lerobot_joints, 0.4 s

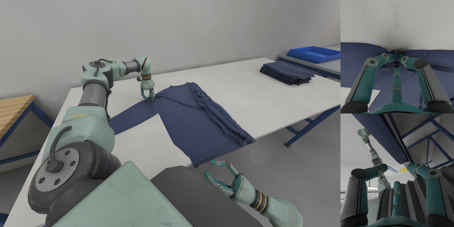R joints 22 35 -51 116 -74 47 -28, 322 48 10, -10 100 0, -86 -8 -50, 50, tips 0 -33 146, 28 17 146, -29 16 146. L joints 101 64 -114 59 -107 96 -6, 497 597 16, 1 0 -100, 86 51 0, 7, tips 0 9 146, 11 -7 146, -11 -7 146. Torso joints 267. Base. Head 41 43. Camera 87 55 487, 55 47 -68, 65 -76 0
{"right_j1.pos": 21.7, "right_j2.pos": 35.2, "right_j3.pos": -50.9, "right_j4.pos": 115.6, "right_j5.pos": -74.0, "right_j6.pos": 46.7, "right_j7.pos": -27.9, "right_grip.pos": 35, "right_thumb_x.pos": 0.0, "right_thumb_y.pos": -32.6, "right_thumb_z.pos": 146.4, "right_index_x.pos": 28.5, "right_index_y.pos": 16.5, "right_index_z.pos": 146.2, "right_middle_x.pos": -28.6, "right_middle_y.pos": 16.1, "right_middle_z.pos": 146.5, "left_j1.pos": 101.1, "left_j2.pos": 64.1, "left_j3.pos": -114.4, "left_j4.pos": 58.8, "left_j5.pos": -107.0, "left_j6.pos": 95.7, "left_j7.pos": -6.0, "left_grip.pos": 5, "left_thumb_x.pos": 0.0, "left_thumb_y.pos": 8.8, "left_thumb_z.pos": 146.2, "left_index_x.pos": 11.3, "left_index_y.pos": -6.9, "left_index_z.pos": 146.2, "left_middle_x.pos": -10.6, "left_middle_y.pos": -7.0, "left_middle_z.pos": 146.2, "t1.pos": 266.5, "forward.pos": 0.0, "left.pos": 0.0, "turn_left.pos": 0.0, "pan.pos": 40.5, "tilt.pos": 43.0}

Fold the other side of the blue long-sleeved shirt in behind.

{"right_j1.pos": 21.5, "right_j2.pos": 35.1, "right_j3.pos": -51.0, "right_j4.pos": 115.1, "right_j5.pos": -73.8, "right_j6.pos": 47.0, "right_j7.pos": -28.7, "right_grip.pos": 51, "right_thumb_x.pos": 0.0, "right_thumb_y.pos": -44.6, "right_thumb_z.pos": 146.3, "right_index_x.pos": 38.5, "right_index_y.pos": 22.5, "right_index_z.pos": 146.2, "right_middle_x.pos": -38.6, "right_middle_y.pos": 22.1, "right_middle_z.pos": 146.5, "left_j1.pos": 100.8, "left_j2.pos": 64.1, "left_j3.pos": -114.4, "left_j4.pos": 58.7, "left_j5.pos": -106.9, "left_j6.pos": 95.4, "left_j7.pos": -5.9, "left_grip.pos": 0, "left_thumb_x.pos": 0.0, "left_thumb_y.pos": -3.9, "left_thumb_z.pos": 139.3, "left_index_x.pos": -5.2, "left_index_y.pos": 3.0, "left_index_z.pos": 136.2, "left_middle_x.pos": 5.2, "left_middle_y.pos": 3.0, "left_middle_z.pos": 136.3, "t1.pos": 266.5, "forward.pos": 0.0, "left.pos": 0.3, "turn_left.pos": 0.0, "pan.pos": 40.5, "tilt.pos": 43.0}
